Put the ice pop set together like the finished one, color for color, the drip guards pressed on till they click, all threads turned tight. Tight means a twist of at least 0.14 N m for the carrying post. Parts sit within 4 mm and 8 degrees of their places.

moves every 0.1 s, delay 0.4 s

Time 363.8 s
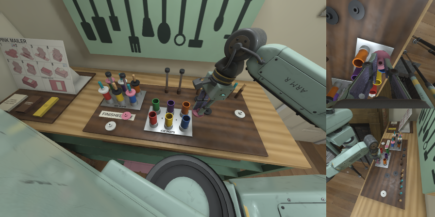C552 R538586317481598497516500401015e596550246 E526552

hold
R495503499e499496499
R490506497
R489507497
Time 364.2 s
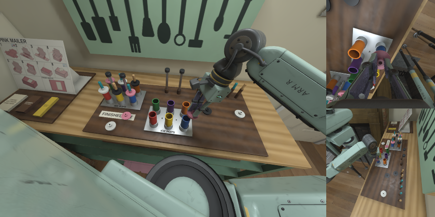C552 R534586315474597496516500401015e597552245 E526552

R491507498
R494506499
R497504499
R498503500500500499500
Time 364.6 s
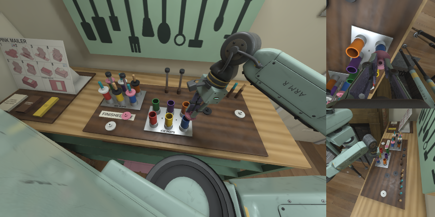C552 R532587315475597496516500401015e596551245 E526552

R498502500500500498500
R497502500501500495500
R496502499502500492500
R495502499502500489500
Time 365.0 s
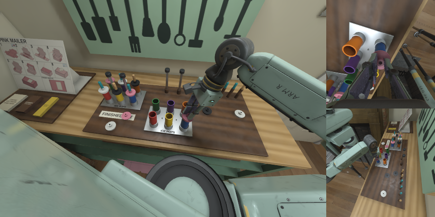C552 R529590314474597496516500401015e597551246 E526552

R496502499502500488500
R497504500502500488500
R499505500502500489500e495488512
Re498497510
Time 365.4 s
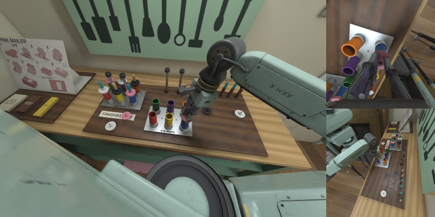C552 R528591314483598497516500401015e596548247 E526552

R500503500
hold
R500503500500500500500
hold
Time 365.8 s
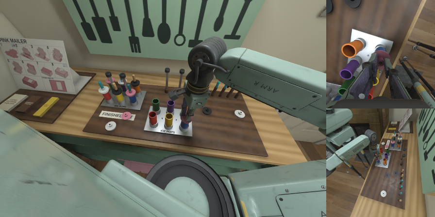C552 R527592314500600500516500401015e593540252 E526552

R500507500
R500511500
R500514499
R500516500
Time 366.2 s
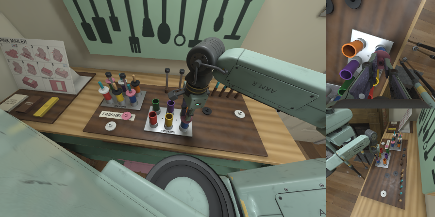C552 R527592314500600500516500401015e593540253 E526552

R500517500
hold
R501510499
R501504499
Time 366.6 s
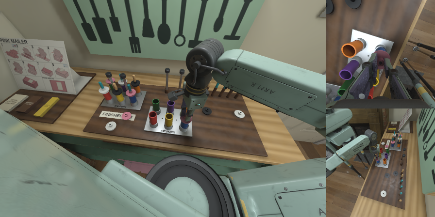C552 R527593315500600501516501401015e593540253 E526552

R501502500
hold
hold
R500502500499500500515
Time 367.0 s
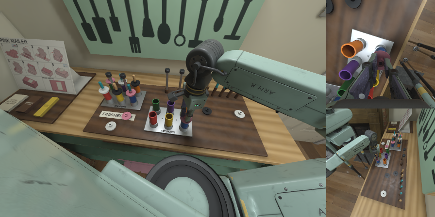C552 R527593314500600501516501401015e593540253 E526552

hold
hold
hold
hold
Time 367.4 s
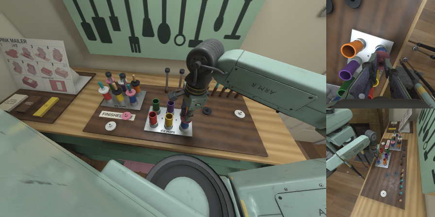C552 R527593314500600500516500401015e593540253 E526552

hold
R500498500
R500490500
R503480502500500500506
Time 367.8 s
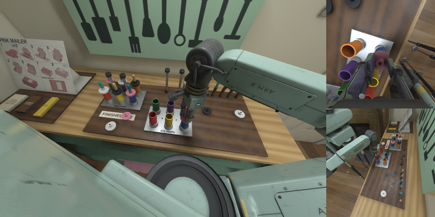C552 R527593314500600500516500401030e593540253 E526552

R509472506
R518478514
R528495521
R535513526
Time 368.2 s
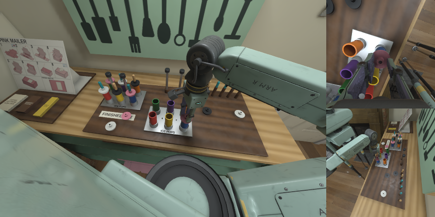C552 R527590314500600500516500401030e592540253 E526552

R538525529
R539530530
R539532530
R538531529
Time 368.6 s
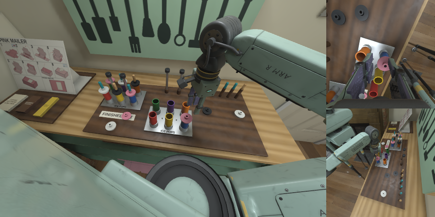C552 R536584321500600499516499401036e592539253 E526552

R538532529
R531528524
R523522517
R513513510
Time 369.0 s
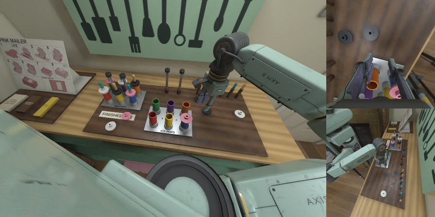C552 R552596333499600499516499401036e595548255 E526552

R505505504
hold
hold
R500509500
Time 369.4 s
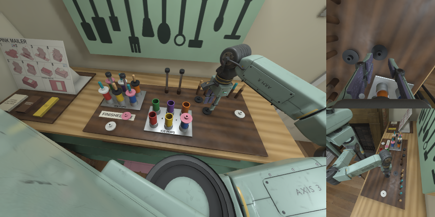C552 R563606341500600499516499401036e597555259 E526552

R500518500
R500522500
R500520500501500500464
R500513500
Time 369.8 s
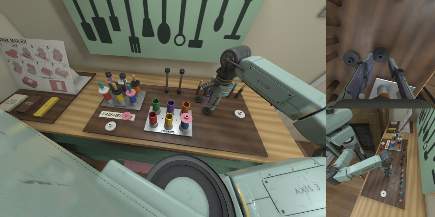C552 R564607342500600500516500401036e597556259 E526552

R500505500
hold
hold
hold
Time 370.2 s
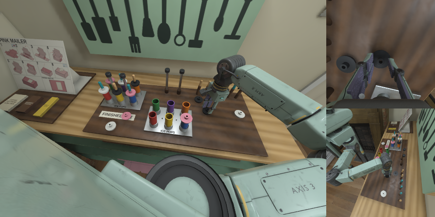C552 R564616342500600500516500401032e598560259 E526552

R500493500
R499484500
R496471499
R491460498
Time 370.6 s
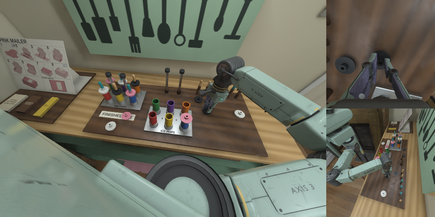C552 R564616342500600500516500401016e598561258 E526552

R482457496499500504500
R474459494498500507500
R466466492498500509500
R462472490498500509500
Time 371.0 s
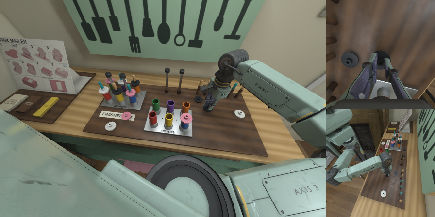C552 R563608342500600500516500401015e597557258 E526552

R460477489498500509500
R463483490498500509500
R473493494498500510500
R484500497498500510500
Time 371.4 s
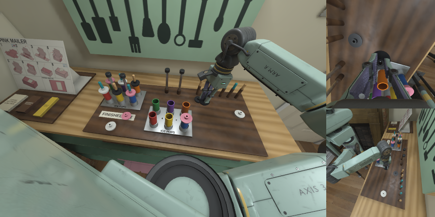C552 R551591339491600499516500401015e595551260 E526552

R494502499
hold
R500500500
hold
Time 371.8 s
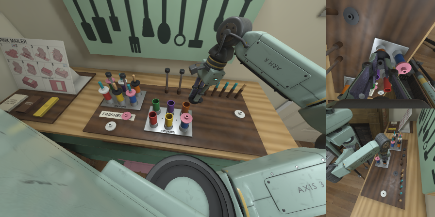C552 R538586336478597496516500401015e595550263 E526552

R499501500
R495503498e499497499
R491506497
R490507497
R491507498
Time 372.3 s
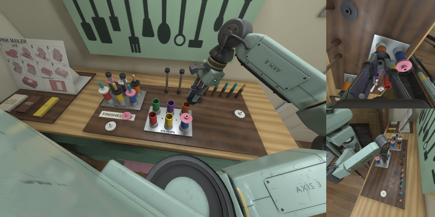C552 R537586335475597496516500401015e595552263 E526552

R495506499
R497504499
R498503500
R498503500500500499500
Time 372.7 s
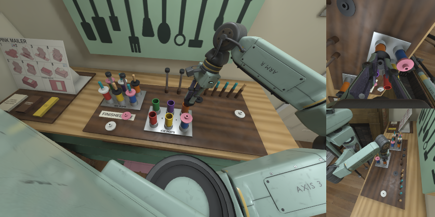C552 R533588334475597496516500401015e595551263 E526552

R497502500501500496500
R496501499502500492500
R495501499502500489500
R496502499502500487500
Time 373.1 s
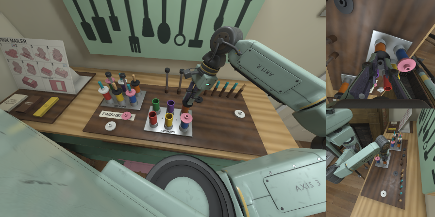C552 R532590334475597496516500401015e595552263 E526552

R497505499502500487500
R499505500502500489500
R499504500501500494500
hold
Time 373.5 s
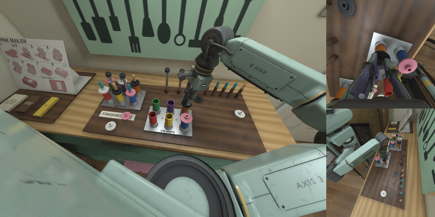C552 R530591334487599498516500401015e594547265 E526552

hold
R501507500
R500511500
R500515500
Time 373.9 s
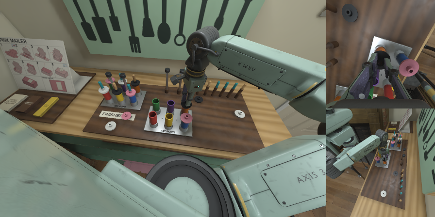C552 R530592334500600500516500401015e590540268 E526552

R501517500
R501517500
hold
R501509500
R501503500
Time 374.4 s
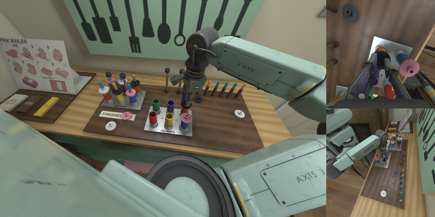C552 R530592334500600501516501401015e591541268 E526552

R500502500
hold
hold
R501502500500500500515
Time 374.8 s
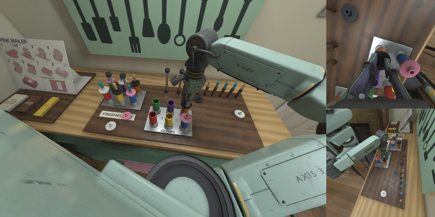C552 R530593334500600500516500401015e591541268 E526552

hold
hold
hold
hold
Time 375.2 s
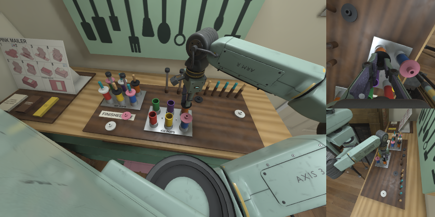C552 R530593334500600500516500401015e590541268 E526552

hold
R500499499
R500492500
R504484502499500500506
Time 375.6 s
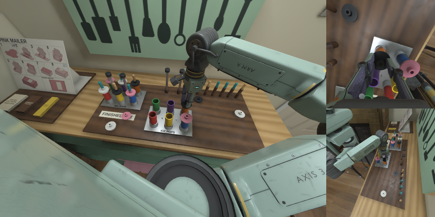C552 R530593334500600500516500401030e590541268 E526552

R510479504
R520485508
R532498513
R542509514
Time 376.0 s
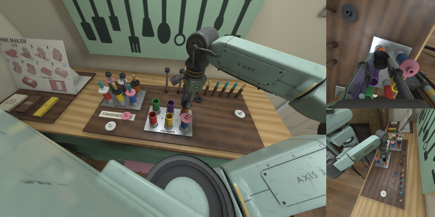C552 R530591334500600500516500401030e590540267 E526552

R547513510
R549514505
R551515501
R550515498e507512478
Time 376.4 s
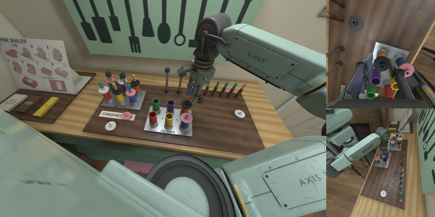C552 R538586337500600499516499401036e591540266 E526552

R552515497
R550514497
R550514497
R551514497
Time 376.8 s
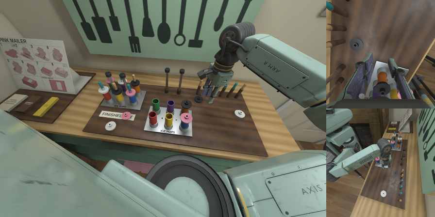C552 R558591340500600499516499401036e595547259 E526552

R550514497
R548514497
R548515497
R539513498
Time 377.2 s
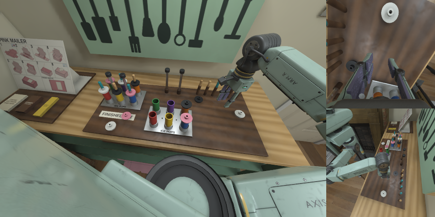C552 R580598338500600499516499401036e597553252 E526552

R527510499
R515506500
hold
hold
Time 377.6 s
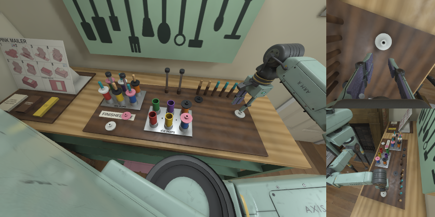C552 R600604337500600499516499401036e598558248 E526552

R499500500
hold
R500505500
R499513500
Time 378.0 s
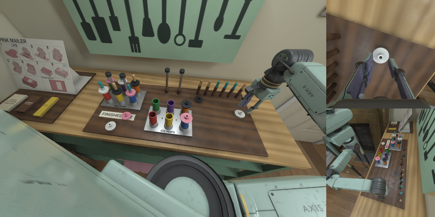C552 R608607337500600499516499401036e598559248 E526552

R499519500
R499521500
R499517500501500500464
R499509500
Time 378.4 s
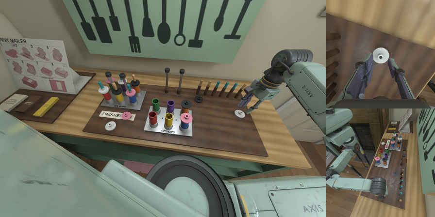C552 R608607337500600499516499401036e598560248 E526552

R500503500
hold
hold
hold
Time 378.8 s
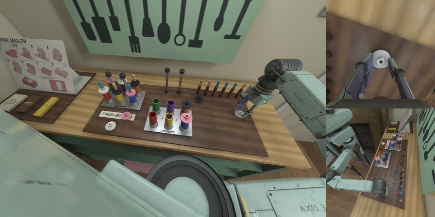C552 R607615337500600500516500401035e599563247 E526552

hold
hold
R499491500
R496482500500499500500
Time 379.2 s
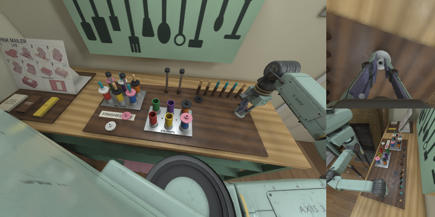C552 R607616337500600500516500401016e599564247 E526552

R487470500500496500500
R475464501499493500500
R463466502499490500500
R453472503500487500500e495477505
